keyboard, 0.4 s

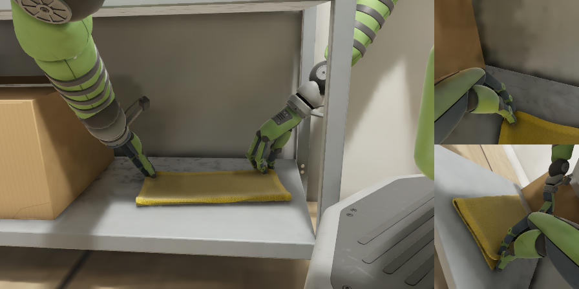R 113 334 833, -18 94 30, -90 -3 -43, 8, tips 15 27 147, 23 50 144, 6 50 144. L -174 336 826, 43 87 23, 50 -2 -87, 5, tips 15 -29 147, 23 -49 144, 6 -49 144. Camera 498, -1 31 95, 100 3 0

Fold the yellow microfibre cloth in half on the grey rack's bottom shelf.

R> a3 r1 s2 x8 thumb 0 2 -1 index -1 -7 0 middle 0 -7 0 L> d1 r2 s3 x5 thumb -1 -4 0 index 0 4 0 middle 0 3 0
